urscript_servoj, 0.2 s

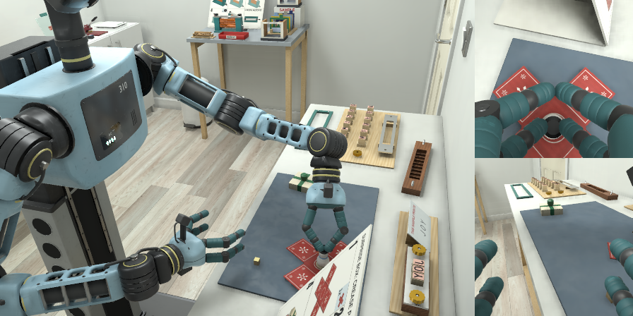R joints -25 31 -9 126 -85 44 -164, 371 -62 887, 40 90 -18, 92 -40 0, 93, tips 19 -55 131, 19 55 131, -19 55 131, -19 -55 131. L joints 58 6 -47 55 72 -72 39, 599 -46 878, 9 -63 -77, -99 -15 1, 0, tips 19 8 129, 19 -7 129, -19 -13 131, -19 12 131. Torso joints 672. Base. Camera 655 -696 1489, -29 81 -51, 95 30 -6
servoj([-0.4277, 0.5382, -0.1484, 2.1931, -1.4815, 0.7766, -2.8614]) # right
rq_move(42) # right
set_thumb([0.019, -0.055, 0.131]) # right
set_index([0.019, 0.055, 0.131]) # right
set_middle([-0.019, 0.055, 0.131]) # right
set_ring([-0.019, -0.055, 0.131]) # right
servoj([1.0060, 0.1038, -0.8229, 0.9625, 1.2566, -1.2546, 0.6750]) # left
rq_move(255) # left
set_thumb([0.019, 0.008, 0.129]) # left
set_index([0.019, -0.007, 0.129]) # left
set_middle([-0.019, -0.013, 0.131]) # left
set_ring([-0.019, 0.012, 0.131]) # left
set_torso([0.672])
set_base([0.000, 0.000, 0.0000])

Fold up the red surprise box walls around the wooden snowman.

servoj([-0.4289, 0.5385, -0.1480, 2.1940, -1.4815, 0.7764, -2.8619]) # right
servoj([1.0378, 0.1071, -0.8100, 0.9808, 1.2692, -1.2985, 0.6863]) # left
set_index([0.019, -0.007, 0.128]) # left
set_middle([-0.019, -0.007, 0.128]) # left
set_ring([-0.019, 0.007, 0.128]) # left
set_base([0.000, 0.000, 0.0001])
